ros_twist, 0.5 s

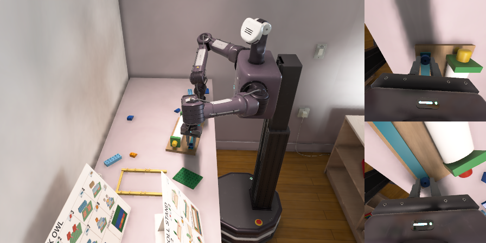R 320 -170 55, 0 0 -100, 78 -62 0, 23. L 364 80 57, -1 0 -100, 97 -26 -1, 24. Base. Camera 338 1364 1177, 5 -80 -60, -100 -5 -1

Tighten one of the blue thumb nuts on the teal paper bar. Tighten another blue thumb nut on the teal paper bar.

right_twist: {linear: {x: 0.000, y: -0.001, z: 0.000}, angular: {x: 0.03, y: 0.00, z: -2.10}}
right_gripper: {position: 0.015}
left_twist: {linear: {x: 0.000, y: -0.001, z: 0.000}, angular: {x: 0.00, y: -0.01, z: -2.06}}
left_gripper: {position: 0.015}
cmd_vel: {linear: {x: 0.000, y: 0.000}, angular: {z: 0.000}}
